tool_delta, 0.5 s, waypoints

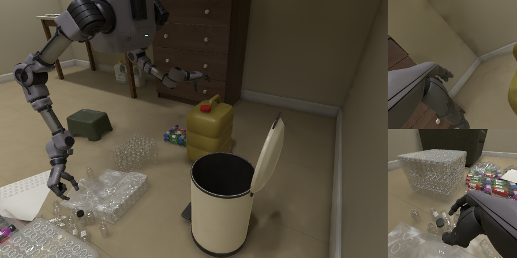R -548 737 704, 53 84 -12, -35 9 -93, 26, tips 15 18 125, 23 75 126, 5 44 75, -11 40 66, -27 37 60. L 57 490 1419, 40 85 35, -75 52 -40, 96, tips 15 12 123, 26 -105 124, 5 -106 125, -16 -106 122, -40 -102 103. Base. Camera 896, 0 50 87, 100 0 0

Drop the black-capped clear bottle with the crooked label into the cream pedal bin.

R512529562500500501499t500500500i500500500m500500500r500500500l500500500 L500500500500500500500m500500500 B500500500
